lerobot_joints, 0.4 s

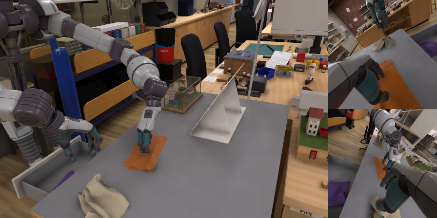R joints 77 59 -80 86 109 -57 -53, 693 -324 996, 0 -1 -100, 35 94 -1, 44, tips 21 26 153, 30 90 155, 6 91 154. L joints 72 18 -80 60 94 -51 -45, 787 -50 886, 0 0 -100, -26 97 0, 47, tips 21 -24 153, 30 -92 155, 6 -92 155. Torso joints 568. Base. Camera 1278 -839 1506, -41 80 -44, 90 44 -3
{"right_j1.pos": 76.7, "right_j2.pos": 58.7, "right_j3.pos": -80.3, "right_j4.pos": 85.6, "right_j5.pos": 109.1, "right_j6.pos": -56.6, "right_j7.pos": -53.3, "right_grip.pos": 37, "right_thumb_x.pos": 21.3, "right_thumb_y.pos": 25.7, "right_thumb_z.pos": 153.4, "right_index_x.pos": 29.9, "right_index_y.pos": 90.4, "right_index_z.pos": 154.7, "right_middle_x.pos": 6.0, "right_middle_y.pos": 90.6, "right_middle_z.pos": 154.2, "left_j1.pos": 72.5, "left_j2.pos": 18.3, "left_j3.pos": -79.6, "left_j4.pos": 59.8, "left_j5.pos": 94.5, "left_j6.pos": -51.3, "left_j7.pos": -44.9, "left_grip.pos": 40, "left_thumb_x.pos": 21.5, "left_thumb_y.pos": -24.3, "left_thumb_z.pos": 153.2, "left_index_x.pos": 29.7, "left_index_y.pos": -91.6, "left_index_z.pos": 154.5, "left_middle_x.pos": 5.7, "left_middle_y.pos": -91.9, "left_middle_z.pos": 154.5, "t1.pos": 568.1, "forward.pos": 0.0, "left.pos": 0.0, "turn_left.pos": 0.0}

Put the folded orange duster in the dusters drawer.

{"right_j1.pos": 76.8, "right_j2.pos": 59.3, "right_j3.pos": -80.1, "right_j4.pos": 86.0, "right_j5.pos": 109.0, "right_j6.pos": -56.6, "right_j7.pos": -53.0, "right_grip.pos": 37, "right_thumb_x.pos": 21.3, "right_thumb_y.pos": 25.1, "right_thumb_z.pos": 153.3, "right_index_x.pos": 29.9, "right_index_y.pos": 90.4, "right_index_z.pos": 154.7, "right_middle_x.pos": 6.0, "right_middle_y.pos": 90.5, "right_middle_z.pos": 154.3, "left_j1.pos": 72.4, "left_j2.pos": 18.0, "left_j3.pos": -79.6, "left_j4.pos": 59.4, "left_j5.pos": 94.4, "left_j6.pos": -51.2, "left_j7.pos": -45.1, "left_grip.pos": 39, "left_thumb_x.pos": 21.6, "left_thumb_y.pos": -24.1, "left_thumb_z.pos": 153.2, "left_index_x.pos": 29.7, "left_index_y.pos": -91.5, "left_index_z.pos": 154.5, "left_middle_x.pos": 5.7, "left_middle_y.pos": -91.9, "left_middle_z.pos": 154.5, "t1.pos": 568.2, "forward.pos": 0.2, "left.pos": -0.1, "turn_left.pos": 0.0}
